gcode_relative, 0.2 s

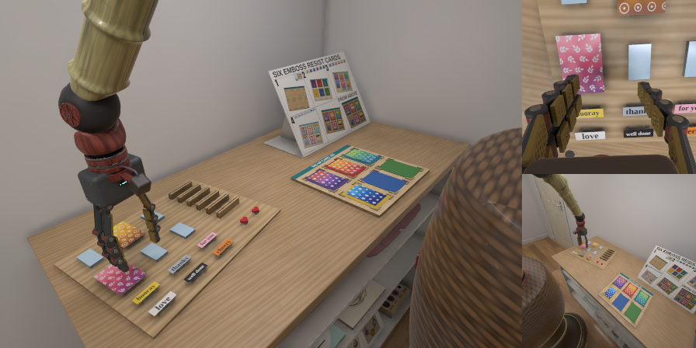R 633 266 75, 0 -1 -100, 15 -99 1, 71. Base. Camera 119 435 489, 61 -62 -49, -73 -68 -5

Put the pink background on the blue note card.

G91 G1 X11.0 Y29.1 Z-12.4
